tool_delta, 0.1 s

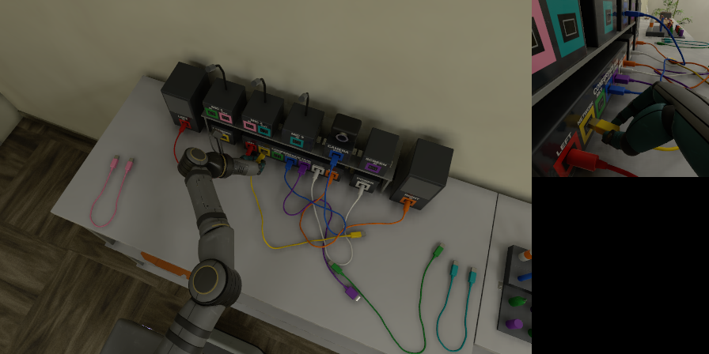R -31 964 503, 33 72 61, 88 0 -47, 3, tips 14 28 104, 13 48 105, 6 38 53. Base. Camera 1000, -1 91 42, 100 1 0

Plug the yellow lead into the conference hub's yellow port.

R504501506500500500497t503522491i505477489m500500500 B500500500
